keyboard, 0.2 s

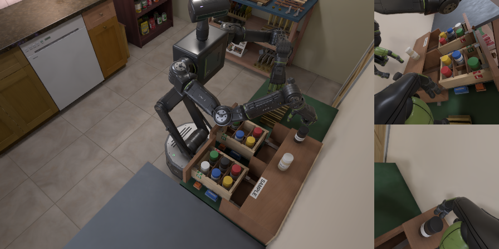R 518 912 719, -1 100 7, 99 2 -10, 72, tips 15 3 125, 24 91 126, 7 91 125, -9 40 66, -21 39 59. L 442 950 964, 0 100 -1, 22 1 98, 49, tips 15 -15 124, 24 -79 125, 6 -79 125, -10 -40 66, -22 -39 59. Base. Camera 1213, 0 79 61, 100 1 0

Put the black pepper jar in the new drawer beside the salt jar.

R> d26 f1 s14 k2 e1
